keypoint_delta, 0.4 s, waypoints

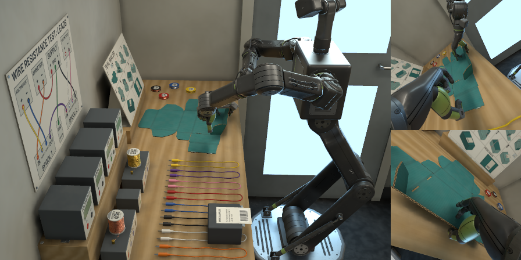R 140 1014 1796, 1 100 1, -99 1 14, 51, tips 15 23 124, 21 106 124, 6 72 130, -12 106 122, -27 100 105. L 63 922 1524, 0 99 14, -2 14 -99, 28, tips 16 -17 107, 16 -77 108, 6 -43 74, -9 -41 66, -21 -39 59. Base. Camera 1051, 0 53 85, 100 0 0

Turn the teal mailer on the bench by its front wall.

R501507505505501498492500503t500498501i500500500m499510500r500501500l499504498 L500500500t500500499i500501500m500500500r500500500l500500500 B500500500
